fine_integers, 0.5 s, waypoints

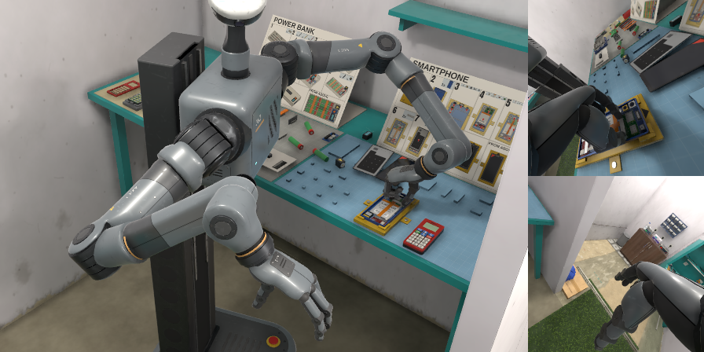R 351 -495 254, 0 0 -100, 100 0 0, 96, tips 17 -13 122, 29 106 123, 6 107 125, -18 107 121. L 470 201 35, 0 1 -100, 98 -19 0, 12, tips 17 -27 123, 25 -67 125, 6 -44 75, -13 -41 67. Base. Camera 520 -1187 1026, -25 78 -57, 95 32 2
35118,-49482,25360,-22237,-22192,72,9600,1685,-1276,12192,2906,10600,12348,560,10702,12460,-1797,10682,12107,46983,20085,3476,-24188,-19906,-60,1186,1671,-2697,12319,2533,-6699,12463,560,-4369,7509,-1314,-4058,6652,0,0,0

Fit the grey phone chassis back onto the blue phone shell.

35102,-49509,25303,-22235,-22198,70,9600,1682,-1267,12195,2905,10594,12350,560,10698,12462,-1797,10677,12109,47056,20114,5180,-24268,-19976,31,1387,1674,-2503,12378,2500,-6699,12484,560,-4372,7527,-1324,-4063,6684,-2,0,4
